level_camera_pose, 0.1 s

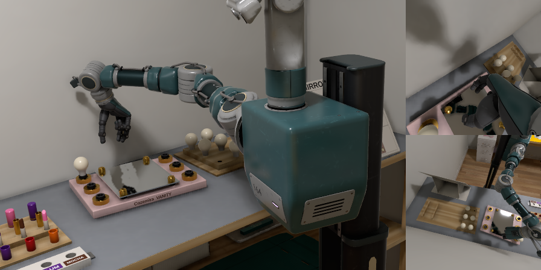R -324 535 1588, -14 97 -20, 58 25 78, 60, tips 15 9 125, 24 84 125, 6 84 125, -9 40 66, -21 39 60. Base. Camera 677, -2 32 95, 100 7 0
R419634647486597480558525578060t500500500i500500500m500500500r500500500l500500500 B500500500

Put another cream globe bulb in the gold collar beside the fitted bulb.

R430632651483597483570525567060m500501500l501500499
